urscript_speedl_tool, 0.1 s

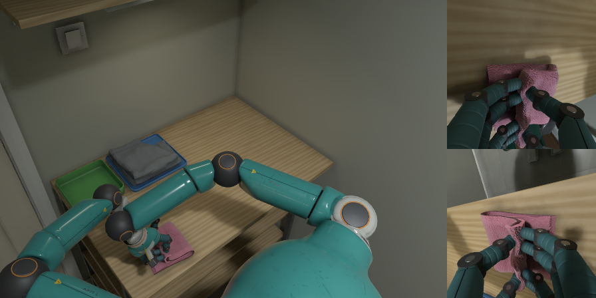R -143 968 601, 32 91 26, -78 41 -48, 3, tips 0 -15 146, 12 6 145, -12 6 147. L -185 969 667, 36 92 18, 75 -39 52, 3, tips 0 13 146, 12 -8 146, -12 -6 147. Base. Camera 1820, 3 67 74, 100 -4 0

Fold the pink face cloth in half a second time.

speedl(in_tool([0.002, 0.039, 0.029, 0.17, -0.01, -0.01]), a=5) # right
rq_move(255) # right
set_thumb([0.000, 0.000, 0.000]) # right
set_index([0.000, 0.000, 0.000]) # right
set_middle([0.000, 0.000, 0.000]) # right
speedl(in_tool([0.004, -0.043, 0.029, -0.17, -0.02, 0.01]), a=5) # left
rq_move(255) # left
set_thumb([0.000, 0.000, 0.000]) # left
set_index([0.000, 0.000, 0.000]) # left
set_middle([0.000, 0.000, 0.000]) # left
set_base([0.000, 0.000, 0.00])
